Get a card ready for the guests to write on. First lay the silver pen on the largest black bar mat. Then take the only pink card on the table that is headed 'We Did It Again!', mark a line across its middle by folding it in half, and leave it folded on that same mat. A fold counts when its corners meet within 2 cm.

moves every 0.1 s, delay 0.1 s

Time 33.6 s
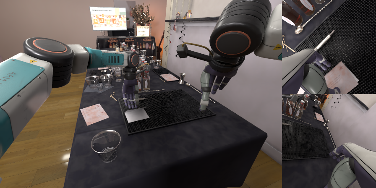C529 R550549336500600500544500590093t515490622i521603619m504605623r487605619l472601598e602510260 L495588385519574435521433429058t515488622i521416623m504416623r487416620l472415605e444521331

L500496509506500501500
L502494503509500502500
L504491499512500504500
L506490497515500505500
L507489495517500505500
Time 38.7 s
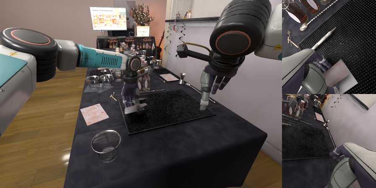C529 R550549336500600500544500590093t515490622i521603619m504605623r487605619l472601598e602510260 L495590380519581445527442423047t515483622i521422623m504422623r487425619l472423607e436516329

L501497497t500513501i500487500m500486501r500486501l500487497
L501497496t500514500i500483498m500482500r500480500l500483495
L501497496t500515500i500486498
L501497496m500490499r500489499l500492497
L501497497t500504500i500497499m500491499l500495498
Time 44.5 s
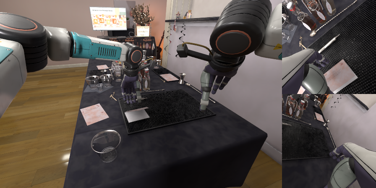C529 R549549336500600500544500590093t515490622i521603619m504605623r487605619l472601598e602510260 L495580380517587454530451418088t515504622i521402621m504401623r487400620l472403601e434509326

L501503498
L501508496
L501510496
L501509496
L501509496
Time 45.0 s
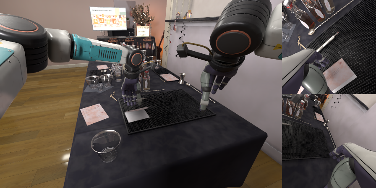C529 R549549336500600500544500590093t515490622i521603619m504605623r487605619l472601598e602510260 L496583379517587454530451418088t515504622i521402621m504401623r487400620l472403601e434510327

L501510496
L501510497
L501508497
hold
hold
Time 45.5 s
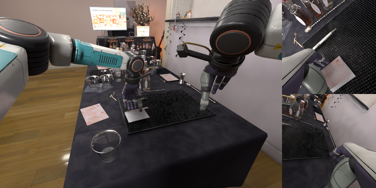C529 R549549336500600500544500590093t515490622i521603619m504605623r487605619l472601598e602510260 L496588377517587454530451418088t515504622i521402621m504401623r487400620l472403601e434512327

hold
L499500500t500497500i500503501m500503500r500503500l500502501
L499501500t500494500i500506502m500507500r500507500l500505502
L499502501t500491500i500509502m500510500r500509500l500508503
L499502503t500489500i500511502m500511500r500510500l501508503
L499502503t500489500i500511501m500511500r500511500
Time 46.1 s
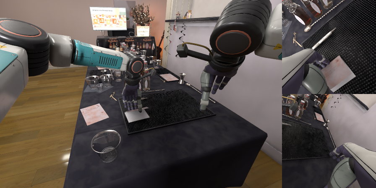C529 R549549336500600500544500590093t515490622i521603619m504605623r487605619l472601598e602510260 L496589377517587454530451418077t515499622i521408622m504408623r487406620l472407603e434512327

L499501503t500491500i500505500m500505500r500509500l500504502
L499501503t500494500m500505500r500504500l500505502
L499502503t500501500i500502500r500503500l500501501
L499502503t500500499m500502500l500503501
L499501503t500498500
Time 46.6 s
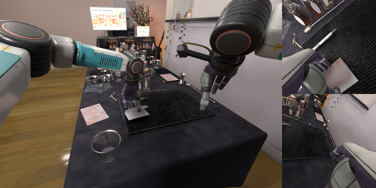C529 R549549336500600500544500590093t515490622i521603619m504605623r487605619l472601598e602510260 L496590379517587454530451418057t515489622i521417623m504419623r487417620l472415606e435513328

L499501501t500497500i501500500m500501500r500502500l500503501
Lt500491500i500503500m500503500r500505500l500505501
Lt501484498i500507500m500506499r500506500l500506501
Lt501484497i499508499m500506499
L500499500t501490498r500504500l500503501
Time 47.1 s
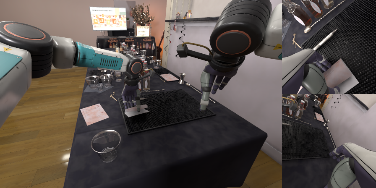C529 R549549336500600500544500590093t515490622i521603619m504605623r487605619l472601598e602510260 L495590380517587454530451418049t515484622i521420623m504421623r487423620l472421607e435513328

Lm500504500r500504500l500504501
Lt499501501r500504500
L500499499m500503500
L501498498t499507502i501495501m500495501r500494501l500495499
L501498497t499517501i501486500m500484501r500483501l500487497
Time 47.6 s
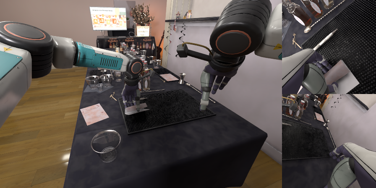C529 R549549336500600500544500590093t515490622i521603619m504605623r487605619l472601598e602510260 L495590380517587454530451418037t516478621i520426622m504426623r487428620l472426608e435513328

L501498496t500519500i501481499m500480500r501483501l500482495
L501498496t500520499i500483498m500482499r500483499l501486496
L501497497t500512499m500487499r500487498l501492497
L500498497t500505499m500489499l500494497
L501499496t500501500m500491500
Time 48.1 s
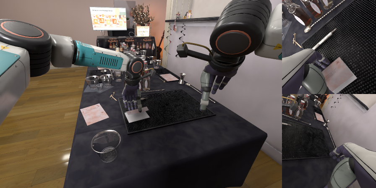C529 R549549336500600500544500590093t515490622i521603619m504605623r487605619l472601598e602510260 L496589378517587454530452418082t515502622i521405621m504407623r487406620l473408603e434512327

L501498496m500492500r500499500
L501498496
L500497497
L499491501
L499485505501500500500m500501500
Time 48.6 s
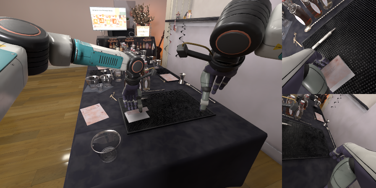C529 R549549336500600500544500590093t515490622i521603619m504605623r487605619l472601598e602510260 L496588376516588454530452418087t515503622i521404621m504398623r487402619l472404601e434511327

L500482507505500501500m500504500
L502483506509500503500
L503487503511500504500m500503500
L503492501512500504500e499492497
L502496501509500504500
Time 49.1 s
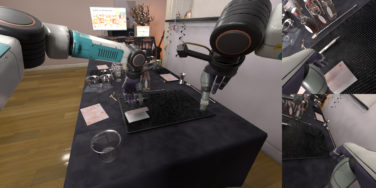C529 R549549336500600500544500590093t515490622i521603619m504605623r487605619l472601598e602510260 L497580380513593465532462413086t515503622i521404621m504401623r487402619l472404601e434506325

L502497501505500502500
L502498500503500501500
hold
hold
hold
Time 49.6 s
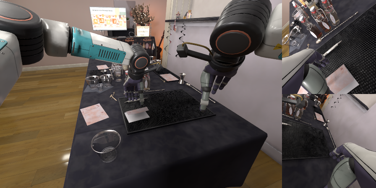C529 R549549336500600500544500590093t515490622i521603619m504605623r487605619l472601598e602510260 L498579381510596475533473410086t515503622i521404621m504402623r487402619l472404601e434504325

hold
L502500500501500500500t500498500i500498500m500503500r500503500l500501501
L504501501502500500500t500494500i500501500m500506500r500506500l500504502
L505501501503500500500t500491500i500505501m500509500r500509500l500507503
L506501501503500500500t500489500i500509502m500511500r500510500l500509503
L506500501503500500500t500489500m500511500r500511500l500509503
L505501501503500500500t500491500i500508501m500511500r500511500l500509503
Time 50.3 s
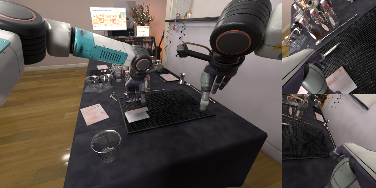C529 R549549336500600500544500590093t515490622i521603619m504605623r487605619l472601598e602510260 L500580381510597478533476409071t515495622i521407622m504411623r487411619l472410604e436504325

L505501501503500500500t500494500i500509500m500511500r500511500
L506501502503500500500t500495500i500510500m500511500r500511500l501507502
L506500502503500500500t500495500i500511500m500512500r500511500l501508501
L504500501502499500500t500494500i500511500m500505500r500505500l500510501
L502500500t500493500i500511500m500505500r500505500l500505501
